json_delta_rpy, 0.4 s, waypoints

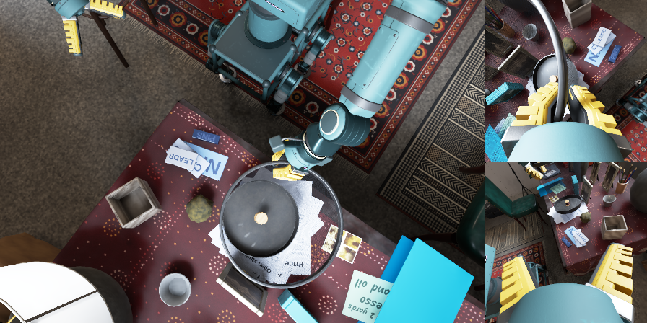R 586 -110 365, 14 82 -55, 98 -21 -6, 87. L 590 373 307, 49 -27 -83, -77 -57 -27, 2. Camera 744 382 1064, -15 -11 -98, -58 82 0

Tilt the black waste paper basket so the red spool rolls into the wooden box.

{"right": {"position": {"x": -0.4, "y": -0.4, "z": 0.1}}, "left": {"position": {"x": 2.1, "y": -6.7, "z": 12.7}, "rotation": {"roll": -0.8, "pitch": -1.9, "yaw": -0.5}, "grip": 0.00}}
